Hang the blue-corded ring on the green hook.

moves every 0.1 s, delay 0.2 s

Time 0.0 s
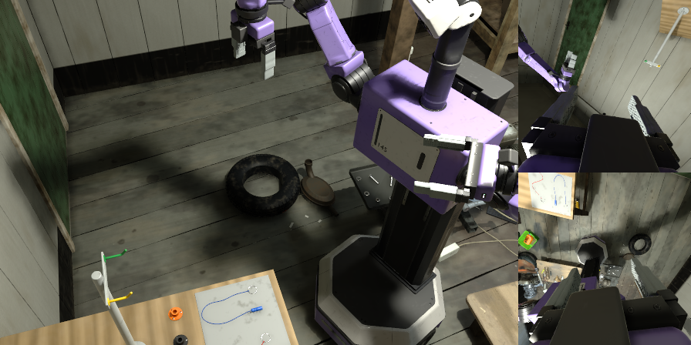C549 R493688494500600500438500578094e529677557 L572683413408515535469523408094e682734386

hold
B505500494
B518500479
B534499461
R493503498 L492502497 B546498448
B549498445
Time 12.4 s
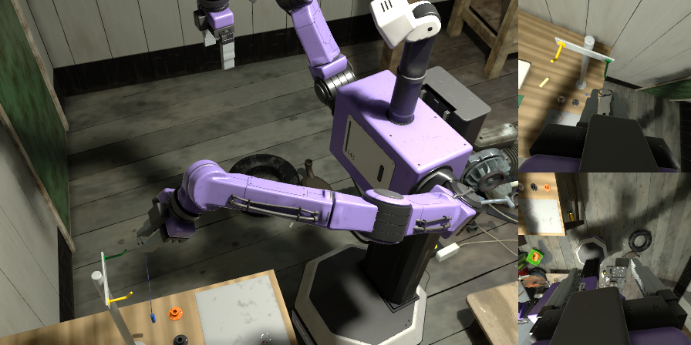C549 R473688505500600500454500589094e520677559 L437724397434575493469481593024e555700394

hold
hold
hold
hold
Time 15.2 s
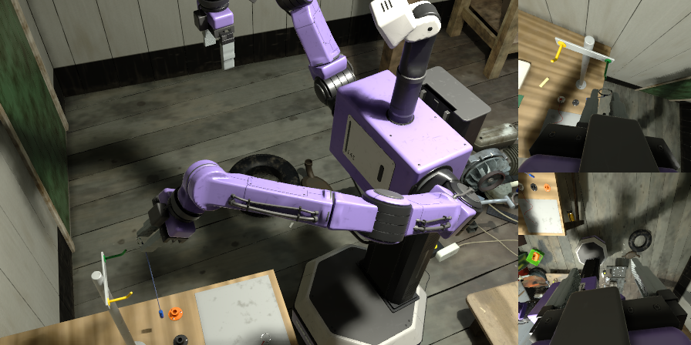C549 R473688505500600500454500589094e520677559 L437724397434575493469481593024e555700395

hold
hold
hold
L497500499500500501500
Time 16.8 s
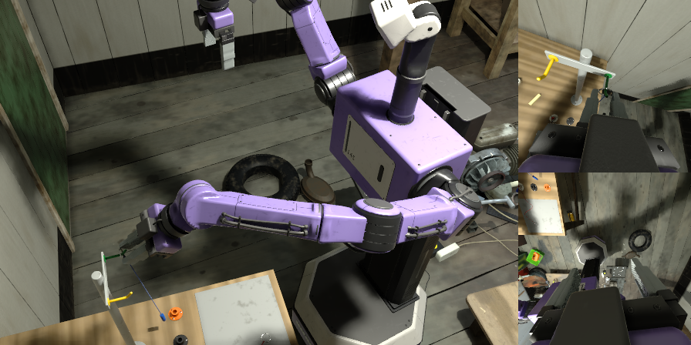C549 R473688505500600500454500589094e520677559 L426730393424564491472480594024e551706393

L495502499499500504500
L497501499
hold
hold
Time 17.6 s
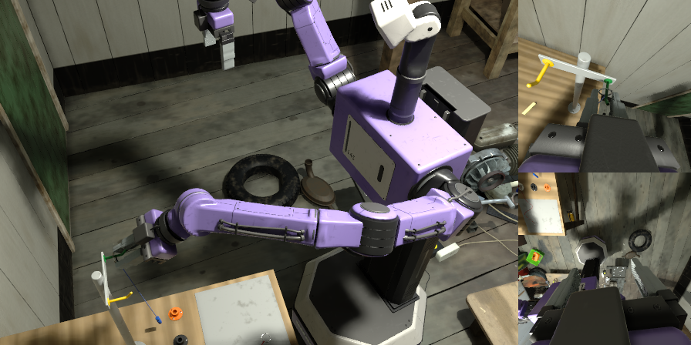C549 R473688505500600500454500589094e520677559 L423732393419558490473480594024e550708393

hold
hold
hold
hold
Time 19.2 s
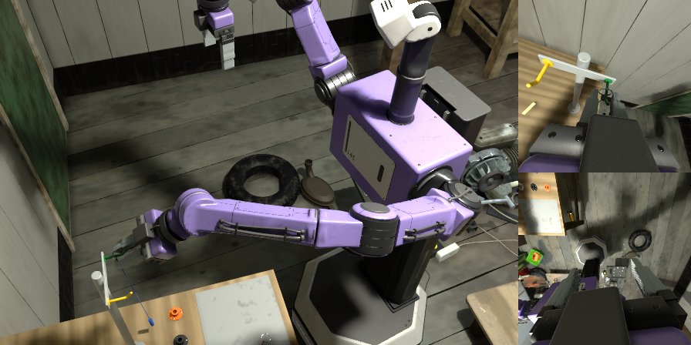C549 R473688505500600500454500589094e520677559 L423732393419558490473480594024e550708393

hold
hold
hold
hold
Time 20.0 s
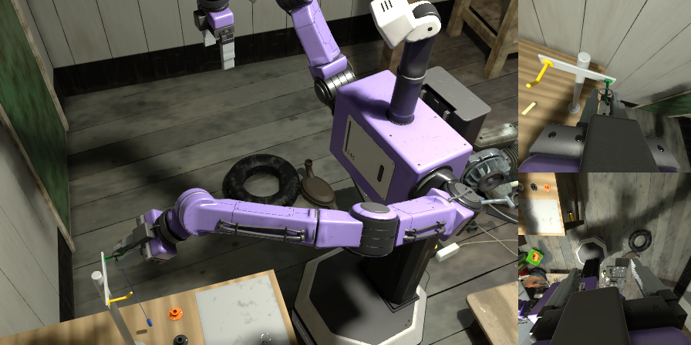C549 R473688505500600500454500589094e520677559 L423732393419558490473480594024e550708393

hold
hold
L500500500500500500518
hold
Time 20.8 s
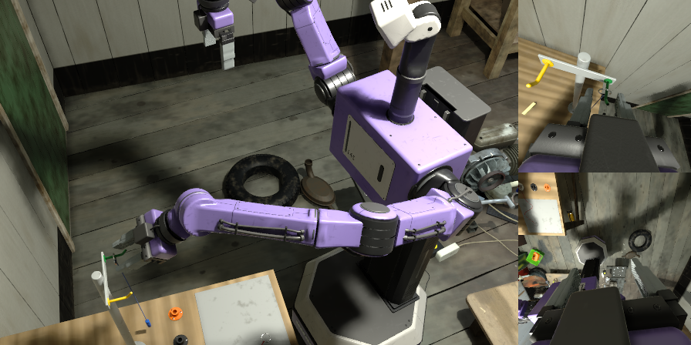C549 R473688505500600500454500589094e520677559 L423732393419558490473480594042e550708393

L517498504500499494540
L530496507500498490540
L541492510500497486540
L549489512500497483500
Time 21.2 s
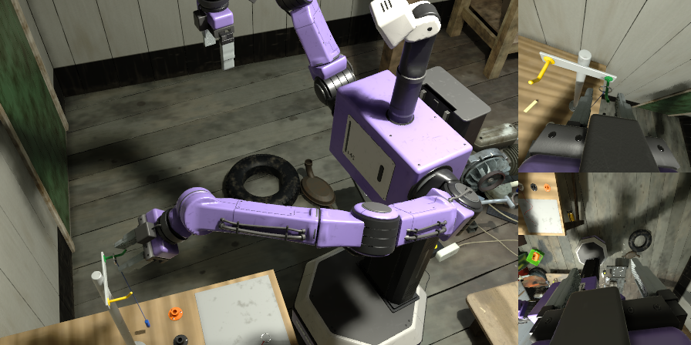C549 R473688505500600500454500589094e520677559 L425732393421560489472480594053e551707392

L550486512501497482500
L547483512501497482500e519473507
L540483510501498484500
L530486508500498487500
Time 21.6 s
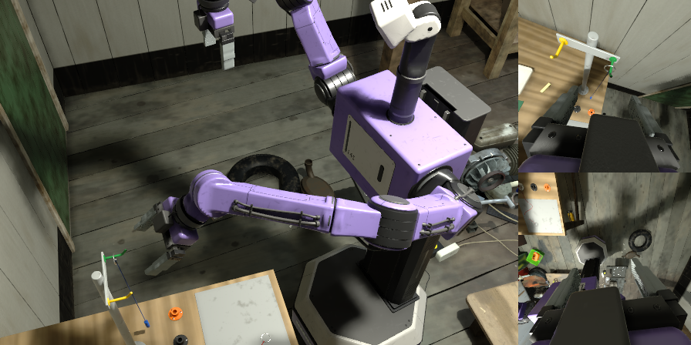C549 R473688505500600500454500589094e520677559 L438729396432572487467485593093e558699391

L520490505
L511495503500499495500
hold
hold
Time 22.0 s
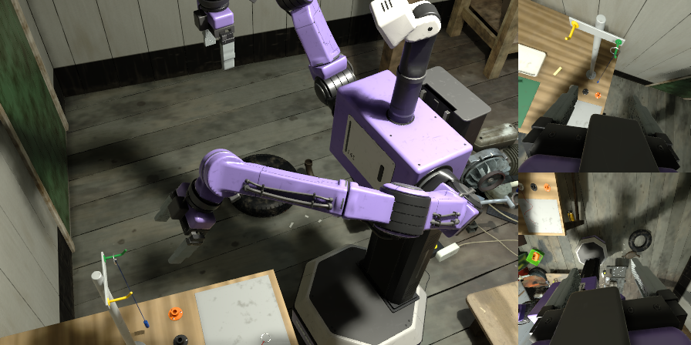C549 R473688505500600500454500589094e520677559 L449725399443581486463490592093e562693393

hold
hold
hold
hold
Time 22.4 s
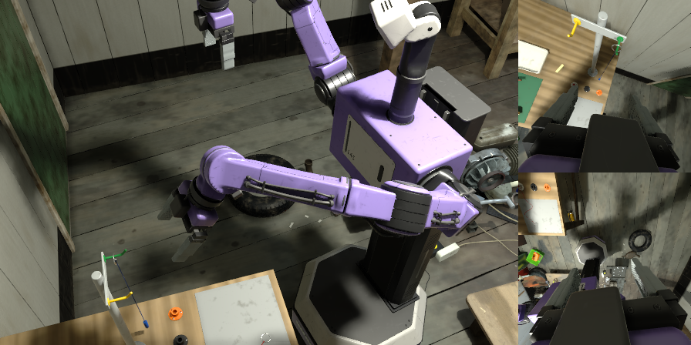C549 R473688505500600500454500589094e520677559 L450724399445582486462491592093e562692394

hold
hold
hold
hold
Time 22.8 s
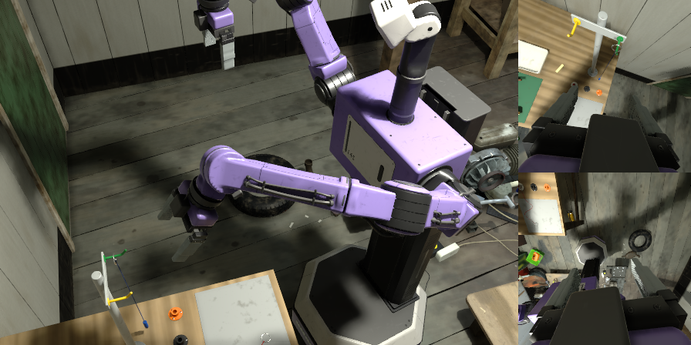C549 R473688505500600500454500589094e520677559 L450724399445582486462491592093e562692394

hold
hold
hold
hold
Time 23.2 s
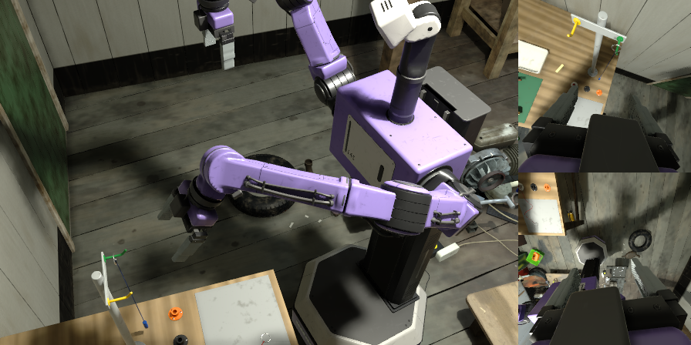C549 R473688505500600500454500589094e520677559 L450724399445582486462491592093e562692394

hold
hold
hold
hold
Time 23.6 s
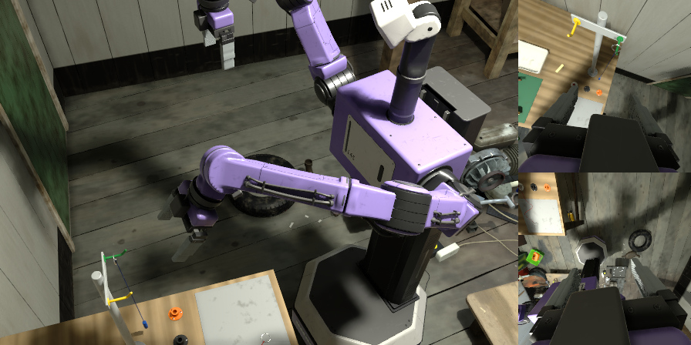C549 R473688505500600500454500589094e520677559 L450724399445582486462491592093e562692394

hold
hold
hold
hold
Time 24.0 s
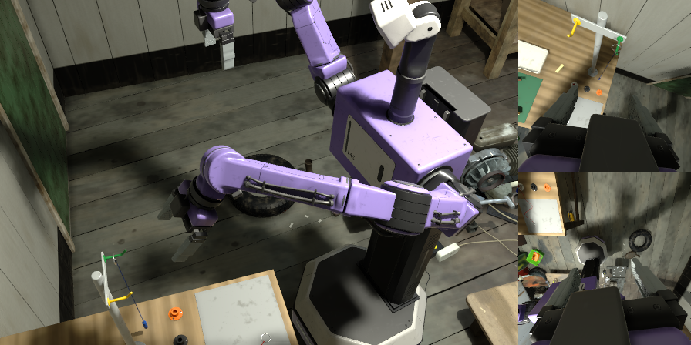C549 R473688505500600500454500589094e520677559 L450724399445582486462491592093e562692394

done
